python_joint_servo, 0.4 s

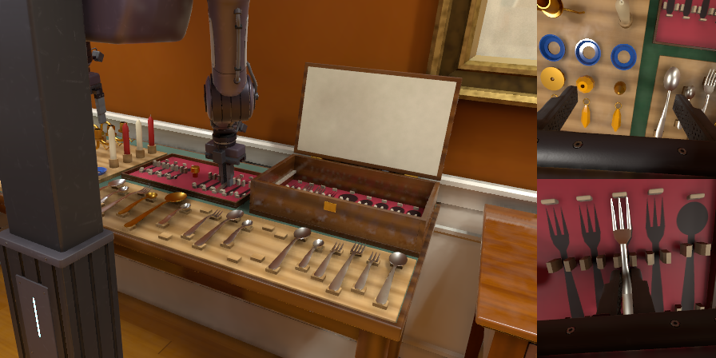R joints 16 -7 -35 58 2 -70 34, 483 12 20, 12 0 -99, 0 -100 0, 11. L joints -27 -4 18 131 37 -97 -53, 295 363 205, 14 5 -99, 3 -100 -5, 110. Torso joints 918. Base. Camera -560 -612 495, 85 40 -36, 44 -90 5
right.servo_j([0.285, -0.123, -0.603, 1.008, 0.031, -1.213, 0.586])
right.gripper.move(0.011)
left.servo_j([-0.467, -0.070, 0.311, 2.287, 0.651, -1.691, -0.918])
left.gripper.move(0.110)
torso.move(0.918)
base.move(0.000, 0.000, 0.000)

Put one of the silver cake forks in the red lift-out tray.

right.servo_j([0.286, -0.124, -0.602, 1.002, 0.031, -1.209, 0.586])
right.gripper.move(0.026)
left.servo_j([-0.466, -0.068, 0.310, 2.286, 0.651, -1.692, -0.917])
